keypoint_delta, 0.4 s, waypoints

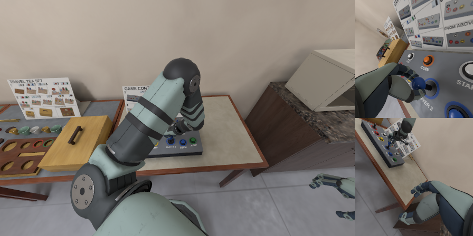R 407 386 44, 0 100 0, -24 0 97, 53, tips 13 6 105, 20 72 105, 5 72 105, -8 34 55. L -42 600 373, 0 100 0, 96 0 -30, 28, tips 13 -20 105, 20 -60 105, 5 -59 105, -8 -34 54. Base. Head 36 49. Camera 1518, 0 76 65, 100 0 0

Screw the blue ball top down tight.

R499500501502499500501499499t500500500i500500500m500500500r500500500 L499499501466501482532501514t501477493i499513497m500511496r500500497 B500500500
